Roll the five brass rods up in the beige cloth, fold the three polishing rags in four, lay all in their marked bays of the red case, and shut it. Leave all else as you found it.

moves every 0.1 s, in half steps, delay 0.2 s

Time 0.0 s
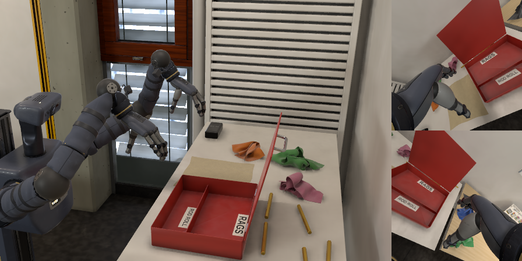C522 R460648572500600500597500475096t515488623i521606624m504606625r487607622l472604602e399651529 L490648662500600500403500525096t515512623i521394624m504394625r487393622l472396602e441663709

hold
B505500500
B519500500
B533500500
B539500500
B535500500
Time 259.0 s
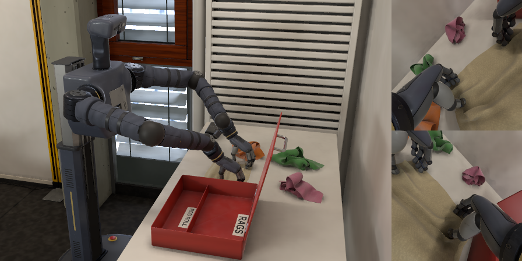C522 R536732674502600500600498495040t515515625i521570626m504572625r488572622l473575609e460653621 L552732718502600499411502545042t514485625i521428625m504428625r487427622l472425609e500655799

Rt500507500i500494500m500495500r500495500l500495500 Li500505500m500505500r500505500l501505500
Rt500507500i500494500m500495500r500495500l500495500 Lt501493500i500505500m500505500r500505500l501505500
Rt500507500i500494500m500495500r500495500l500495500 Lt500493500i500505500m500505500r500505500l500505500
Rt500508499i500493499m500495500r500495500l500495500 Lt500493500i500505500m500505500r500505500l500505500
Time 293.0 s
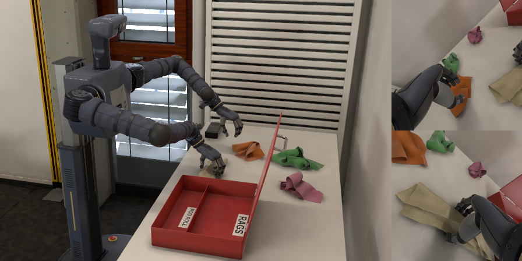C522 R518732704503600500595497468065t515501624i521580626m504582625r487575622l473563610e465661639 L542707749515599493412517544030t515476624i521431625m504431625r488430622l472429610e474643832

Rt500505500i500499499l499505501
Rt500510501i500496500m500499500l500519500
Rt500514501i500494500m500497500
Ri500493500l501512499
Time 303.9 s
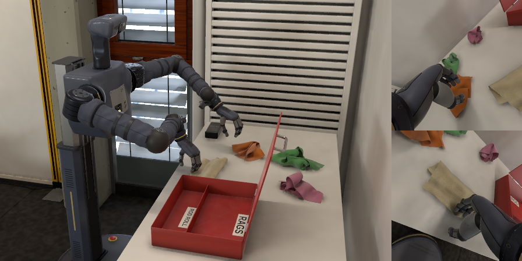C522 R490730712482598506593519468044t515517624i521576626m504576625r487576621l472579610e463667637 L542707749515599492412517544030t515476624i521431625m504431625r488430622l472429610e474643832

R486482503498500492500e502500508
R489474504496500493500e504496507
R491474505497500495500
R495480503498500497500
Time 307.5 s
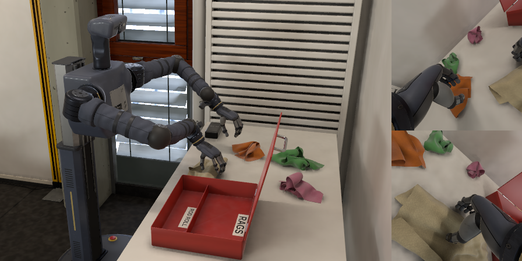C522 R518730704502600500594498465072t515503624i521590626m504590625r487590621l473588609e464664639 L542707749515599493412517544030t515476624i521431625m504431625r488430622l472429610e474643832

R499508498
R499504498
hold
Rt500501500
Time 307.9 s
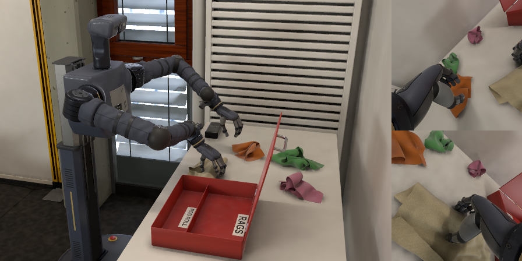C522 R518732704502600500594498465072t515503624i521590626m504590625r487590621l473588609e464665639 L542707749515599492412517544030t515476624i521431625m504431625r488430622l472429610e474643832

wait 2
Rt500510501i500493500m500492500r500491500l500494500
Rt500514500i500490499m500488500r500488500l500490500
Ri500490500m500488500r500488500
Rt501511500i500489500m500488500r500488500l499491499
Rt501498500i500488500m500488500r500488500l499490500
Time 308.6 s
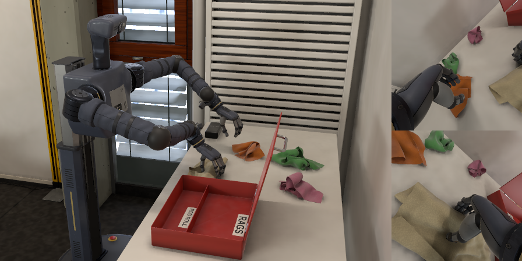C522 R517732704501600500594499465062t514507624i521584626m504584625r487583621l473583610e464665639 L541707749515599492412517544030t515476624i521431625m504431625r488430622l472429610e474643832

Ri500488500m500491500r500488500l500489500
Ri500487500m500501499r500493500l500495500
Rt500509500i500498499m500499499r500497500l500501500
Rt500516500i500496498m500498499r501497499l500502500
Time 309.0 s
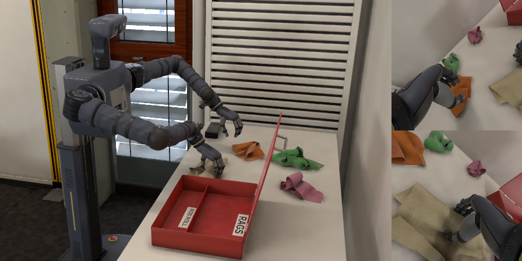C522 R518732704502600500594498465055t515504624i521574626m504574626r487572622l472570609e464665639 L542707749515599493412517544030t515476624i521431625m504431625r488430622l472429610e474643832

Rt500518500i500495498m500495499
Rr501497499
R498506501
Rr500497499
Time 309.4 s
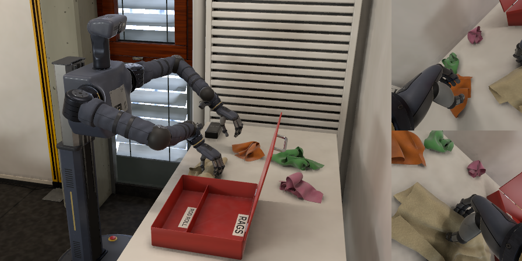C522 R518732704502600500594498465055t516504624i521574625m504574625r487572622l473570609e464665639 L541707749515599492412517544030t515476624i521431625m504431625r488430622l472429610e474643832

Rr500498499
hold
Rt501526498i499488498m500494499r500497499
Rt502541492i499481495m500489497r500495499
Rt504550487i499476493m500487496r500494499
hold
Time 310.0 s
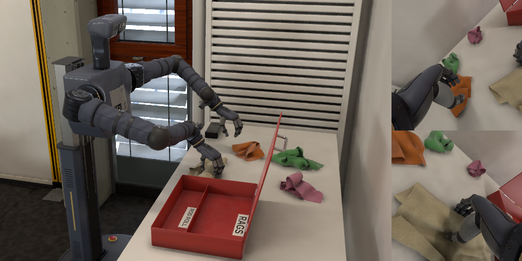C522 R518732704502600500594498465054t515505624i521575625m504575625r487572622l473570609e464665639 L541707749515599492412517544030t515476624i521431625m504431625r488430622l472429610e474643832

Rt504546488l500499500
Rt503541491i500479495m501487497l500498500
Rt502536493i500481496m501488498r501496499l500497500
Rt502531495i500483497m501489498r501497499l500497500
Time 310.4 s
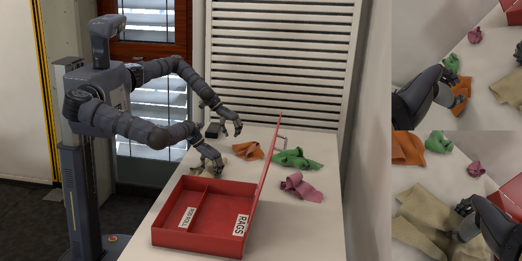C522 R517731704502600500594498465050t515509624i521574625m504574625r487571622l473570609e464664639 L541707749515599492412517544030t515476624i521431625m504431625r488430622l472429610e474643832

Rt501526497i500486498m500490499
Rt500520499i500489499m500492499r500499500l500498500
Rt500514499i500492499m500494499
hold
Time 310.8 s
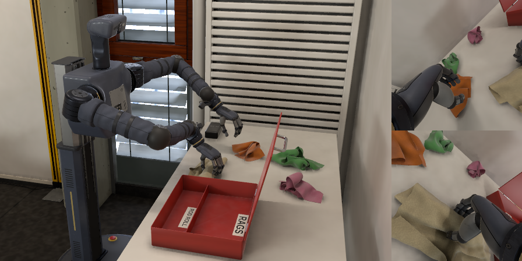C522 R518731704503600500594497465051t515507624i521573626m504573626r488571621l473567609e464664639 L541707749515599492412517544030t515476624i521431625m504431625r488430622l472429610e474643832

hold
hold
R497506499
R497504499
R497502499
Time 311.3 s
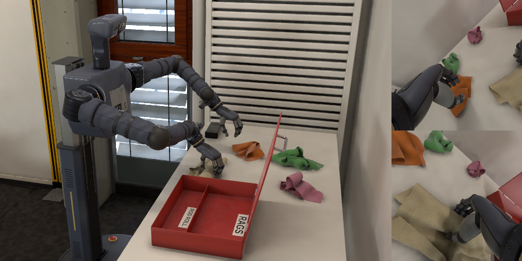C522 R518731704503600500594497465052t515506624i521573626m504573626r488571621l473566609e464664639 L541707749515599492412517544030t515476624i521431625m504431625r488430622l472429610e474643832

R497498499
R499496498
R500496500
hold
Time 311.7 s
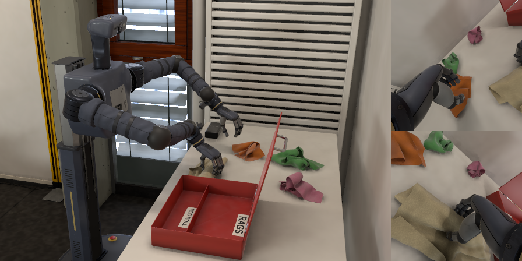C522 R518731704502600500594498465051t515507624i521573626m504573626r488571621l473566609e464664639 L542707749515599492412517544030t515476624i521431625m504431625r488430622l472429610e474643832

Rm500495499
hold
hold
R499500498
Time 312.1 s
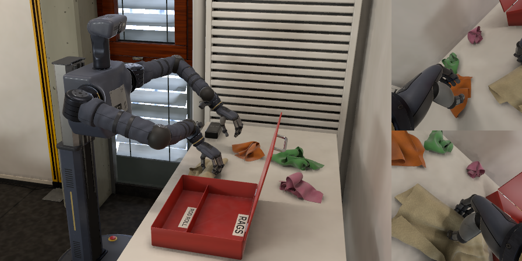C522 R518730704502600500594498465047t515510624i521571626m504572626r488570621l473566609e464664639 L541707749515599492412517544030t515476624i521431625m504431625r488430622l472429610e474643832

R499498498
R500496500
R500496500
R500496500t500509499i500496499m500496499l500499500
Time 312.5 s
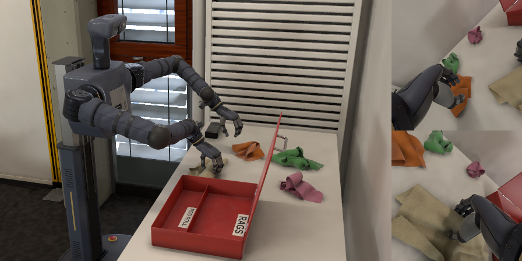C522 R518730704502600500594498465044t515511624i521570625m504571626r488570621l473566609e464663639 L542707749515599492412517544030t515476624i521431625m504431625r488430622l472429610e474643832

R501496497t500510499i500495499m500496499
R501494497t500510499i500495499m500496499l500498500
Rt501509499i499495499m500496499r500499500
R500498500t501509499i499495499l500498500
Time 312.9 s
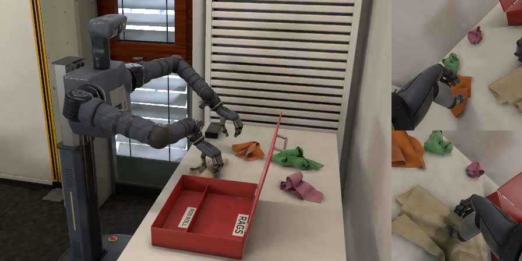C522 R517729704502600500594498465033t515518624i521566625m504567625r488570621l473565609e464663639 L542707749515599492412517544030t515476624i521431625m504431625r488430622l472429610e474643832

Rt501508499i500495500m500496500l500497500
Rt500508499i500495500m500496500r500499500
Rt500508499i500495500m500495500l500497500
Rt500509498i500494499m500495499r500499500l500496500
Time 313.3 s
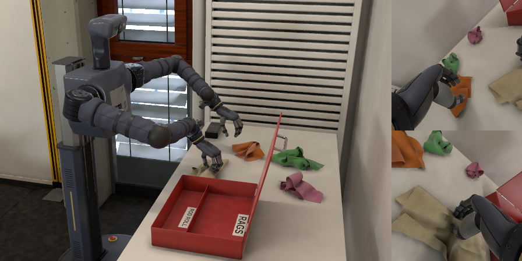C522 R517728704502600500594498465019t516528623i521560624m504563624r488569621l473563609e464662638 L542707749515599492412517544030t515476624i521431625m504431625r488430622l472429610e474643832

Rt500507499m500496500r500499500l500496500
Rt500504499i500495499l500496500
Rt500501500i500496499l500497500
Ri500497500l500497500
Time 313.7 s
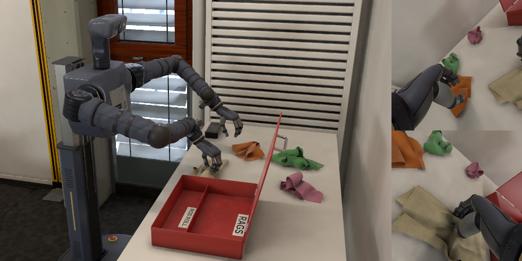C522 R517728704502600500594498465012t516531623i521558625m504558624r488568621l473558609e465662638 L541707749515599492412517544030t515476624i521431625m504431625r488430622l472429610e474643832

Rt500500501i500498500
Rt500499501m500499501
Rl500499500
R500500500i500498500m500498501l500498500
Rm500498500
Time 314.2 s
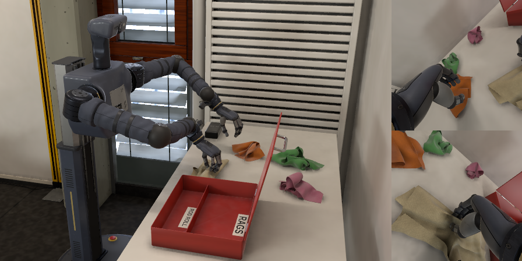C522 R518728704502600500594498465013t516529624i521557625m504557625r488568621l473554609e465662638 L542707749515599492412517544030t515476624i521431625m504431625r488430622l472429610e474643832

Ri500498500l500498500
Rt499501500i500497500r500501500
Rl500499500
Rm500498500l500499500
Rt500502500l500499500
Rt500501500i500500499m500501500r500502500l499502500
Rt500493501i500512501m500512501r500507501l497510502
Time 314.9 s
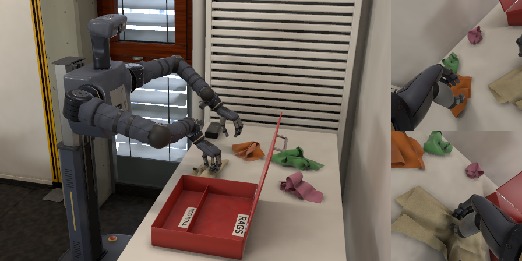C522 R518728704502600500594498465013t515528624i521556626m504556626r488569621l473552610e465662638 L542707749515599492412517544030t515476624i521431625m504431625r488430622l472429610e474643832

Rt500484500i500522500m500524500r500513500l497526502
Rt500482500i500524500m500526499r500513500l499528500
Rt500486499i500518498r500510500l501521499
Rt500494499i500510499l501511498
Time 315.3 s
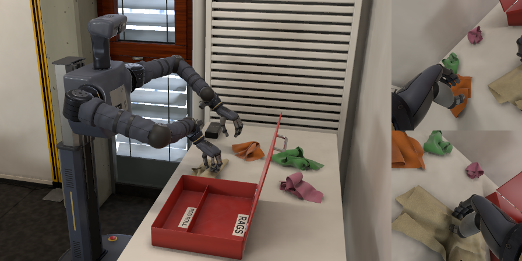C522 R517728704502600500594498465029t515522625i521566627m504566627r488575622l470562612e465662638 L542707749515599492412517544030t515476624i521431625m504431625r488430622l472429610e474643832

Rr500502500l502507498
hold
hold
hold
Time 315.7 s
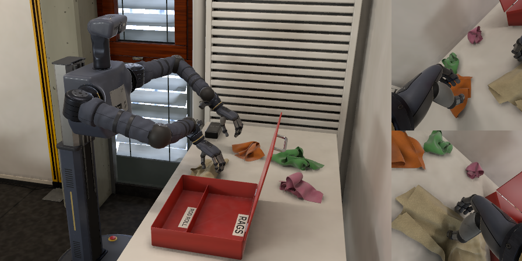C522 R518728704502600500594498465059t515510624i521584625m504584625r488585622l471584610e464662638 L542707749515599492412517544030t515476624i521431625m504431625r488430622l472429610e474643832

hold
R497498499
hold
hold
hold
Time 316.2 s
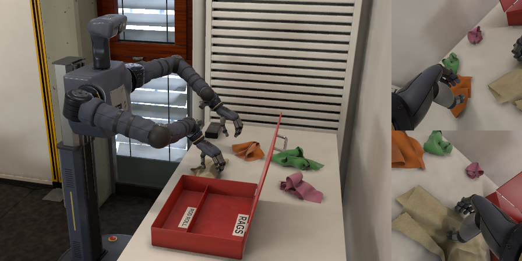C522 R517728704502600500594498465060t515509624i521584625m504584625r488585622l472587609e464662638 L542707749515599492412517544030t515476624i521431625m504431625r488430622l472429610e474643832

hold
R500488500 L499500498t500509500i500491500m500491500r500491500l500491500
R499478498 L498502497501500502500t500517500i500483500m500483500r500486500l500482500
R496470493 L495504491500500504500t500522500i500478500m500481500r500479500l500480498
R494466490502498499500 L490506487500500504500m500485500r500484500
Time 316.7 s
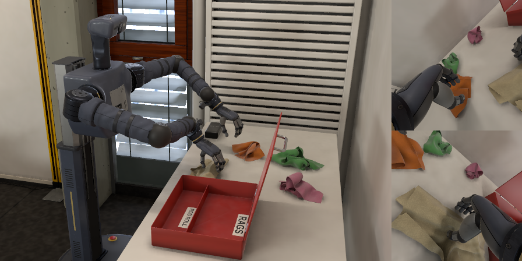C522 R517726704502600500594498465060t515509624i521584625m504584625r488585622l472587609e465662638 L541707749515599493412517544038t515479624i521427625m504426626r488426622l472424610e474643832

R494468485502496499500 L485512478500502507500l500494498
R492472482502494499500 L480518470500504507500i500498500
R493476479503494498500 L477522465500504507500
R493482476503494498500e487498466 L475526464498504508500
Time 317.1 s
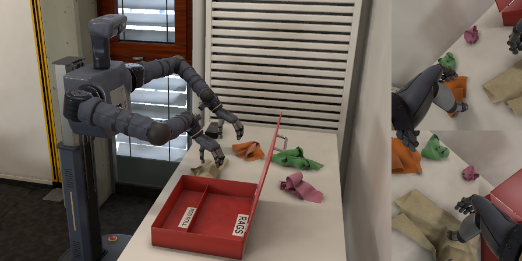C522 R516719701503600501594498467060t515509624i521584625m504584625r488585622l472587609e464658634 L539710746510599492412513545075t515498624i521408625m504408626r488407622l473408608e476643831

R492486477503494498500 L474528467498502508500
R494488481503496498500 L477528467500502507500
R495490482503496498500 L479528471500504507500
R496492484504496500500 L481528474500504507500
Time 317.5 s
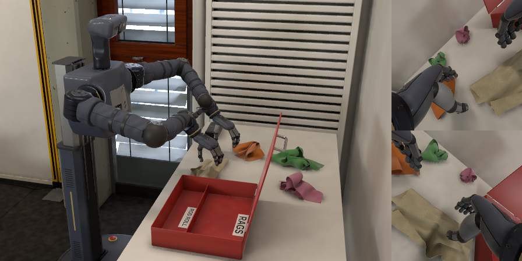C522 R514715696504600503596497471060t515509624i521584625m504584625r488585622l472587609e462656627 L533715738504600491412508547076t515499624i521408626m504408626r488407622l472406607e481645827

R498494488503496501500 L484524479500502507500
R498498492 L488516484e514500485
R500500496502500499500 L495508491499500503500
hold
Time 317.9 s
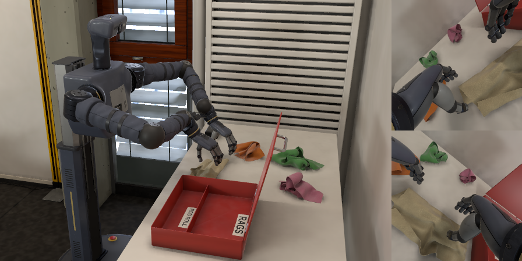C522 R514714693505600506597497474060t515509624i521584625m504584625r488585622l472587609e460655622 L529721733499600491413503549076t515499624i521408626m504408626r488407622l472406607e485648823

R500498500500500500500
hold
R500500500
hold
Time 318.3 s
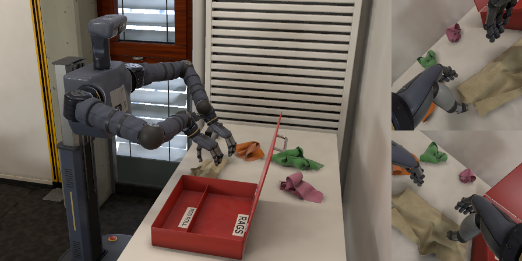C522 R514714693505600506596497474060t515509624i521584625m504584625r488585622l472587609e459655621 L529722732498600491413503549076t515499624i521408626m504408626r488407622l472406607e486647822

R499502498
hold
hold
R500500500
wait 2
L500506500
L500514500
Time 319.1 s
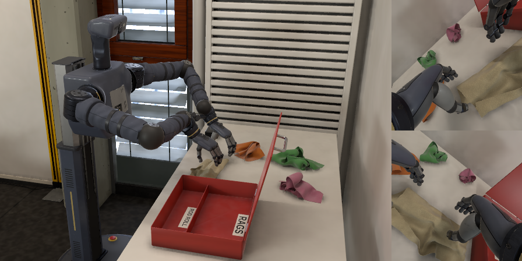C522 R514714693505600506596497474060t515509624i521584625m504584625r488585622l472587609e459655621 L529722732498600491413503549076t515499624i521408626m504408626r488407622l472406607e486647822

L501522502
L503526501
L502524499
L500522500
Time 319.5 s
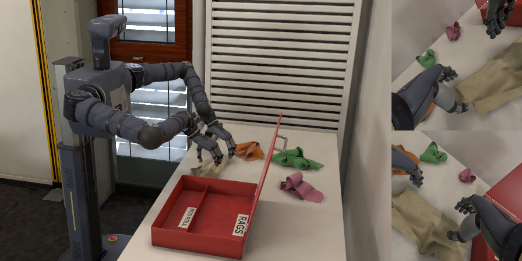C522 R514714693505600506596497474060t515509624i521584625m504584625r488585622l472587609e459656621 L529725732498600491413503549076t515499624i521408626m504408626r488407622l472406607e486649821

L500518500
L500514500
L500512500
L500510500
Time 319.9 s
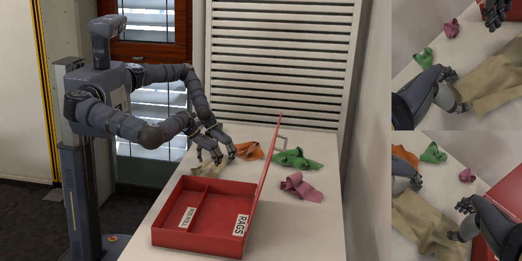C522 R514714693505600506596497474060t515509624i521584625m504584625r488585622l472587609e459656621 L529730732498600491413503549076t515499624i521408626m504408626r488407622l472406607e487651820

L500506500
L500504500
hold
hold
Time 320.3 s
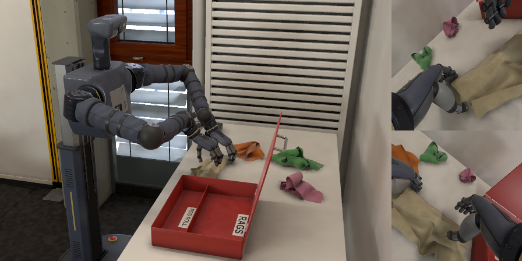C522 R514714693505600506596497474060t515509624i521584625m504584625r488585622l472587609e459656621 L529732732498600491413503549076t515499624i521408626m504408626r488407622l472406607e487652820

L497500499t500494501i500503500m500504500r500504500l501504501
Lt500493501i500504500m500505500l501504502
L496500498t500494500i500504500r500505500
Li500504500m500505500r500505500l500508501
L497502499t500497500i500504500m500505500r500505500l500507501
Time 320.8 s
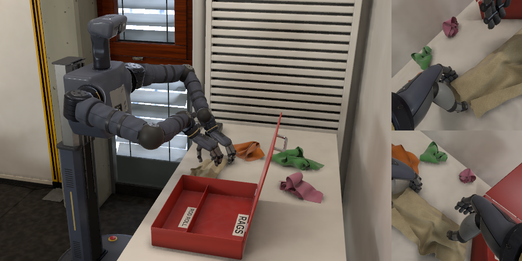C522 R514714693505600506596497474060t515509624i521584625m504584625r488585622l472587609e459656621 L529732732498600491413503549069t515495625i521411626m504412626r488410622l473409608e487652820

L497502499t500496500i500504500m500505500r500505500
L496500498t500495500i500504500m500505500r500505500l500504500
Li500505500m500505500r500505500
L498502497t501496500m500505500r500505500l500503500
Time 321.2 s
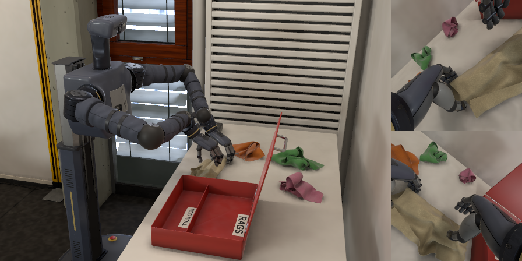C522 R514714693505600506596497474060t515509624i521584625m504584625r488585622l472587609e459656621 L528732732498600491413503549061t514492624i521415626m504417626r488416622l473416610e487652820

Lt500495500i500505500m500506500r500505500l500503500
L496502498t501495500i500505500m500506500r500505500l500503500
Lt501495500i500505500m500506500r500505500l500503500
Lt501495500i500505500m500506500r500505500l500503500
